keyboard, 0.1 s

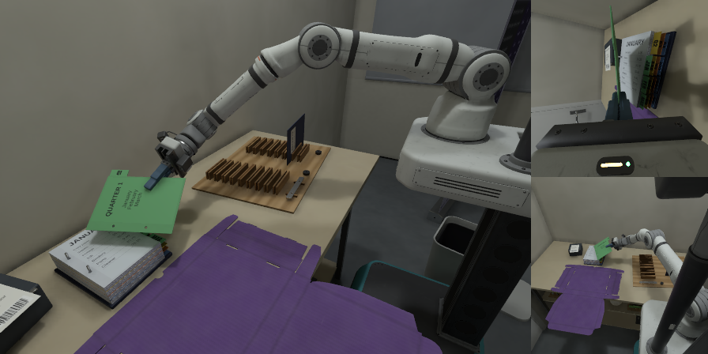R -299 372 597, -50 42 -76, 5 88 47, 1. Base. Camera 535, -1 51 86, 100 3 0

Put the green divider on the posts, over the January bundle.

> a10 f2 s13 k3 e3 j1 x1
